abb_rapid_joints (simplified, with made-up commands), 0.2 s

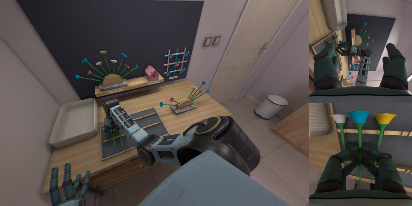R joints 32 -12 6 74 -1 -99 113, 562 -144 60, 10 20 -97, -38 -90 -23, 4, tips 19 -11 131, 19 10 131, -19 9 131, -19 -11 131. L joints -31 31 -29 132 -98 -14 -70, 397 72 197, 89 -46 6, -2 8 100, 112, tips 19 66 131, 19 -66 131, -19 -66 131, -19 66 131. Torso joints 747. Base. Head -47 43. Camera 109 -59 652, 49 -53 -69, -73 -68 0
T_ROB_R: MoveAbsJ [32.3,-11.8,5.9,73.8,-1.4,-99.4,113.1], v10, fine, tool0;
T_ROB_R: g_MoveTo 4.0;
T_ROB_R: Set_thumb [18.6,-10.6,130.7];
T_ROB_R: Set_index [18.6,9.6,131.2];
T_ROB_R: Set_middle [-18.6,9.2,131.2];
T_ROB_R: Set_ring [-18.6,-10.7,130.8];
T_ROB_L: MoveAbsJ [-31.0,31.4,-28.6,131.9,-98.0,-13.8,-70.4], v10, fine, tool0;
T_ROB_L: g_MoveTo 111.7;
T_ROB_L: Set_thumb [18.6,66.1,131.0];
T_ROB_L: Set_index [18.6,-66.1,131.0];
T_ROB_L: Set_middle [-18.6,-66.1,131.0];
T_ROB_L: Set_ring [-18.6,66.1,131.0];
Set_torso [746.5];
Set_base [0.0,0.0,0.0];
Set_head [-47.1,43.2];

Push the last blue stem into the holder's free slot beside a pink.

T_ROB_R: MoveAbsJ [26.9,-8.1,6.0,86.6,2.5,-102.8,102.3], v300, fine, tool0;
T_ROB_R: g_MoveTo 0.0;
T_ROB_R: Set_thumb [18.6,-9.8,130.0];
T_ROB_R: Set_index [18.6,5.6,130.2];
T_ROB_R: Set_middle [-18.6,5.9,129.6];
T_ROB_R: Set_ring [-18.6,-7.8,129.3];
T_ROB_L: MoveAbsJ [-31.1,31.3,-28.6,131.9,-98.0,-13.7,-70.5], v10, fine, tool0;
Set_base [-0.1,-0.2,0.0];
Set_head [-47.0,43.2];
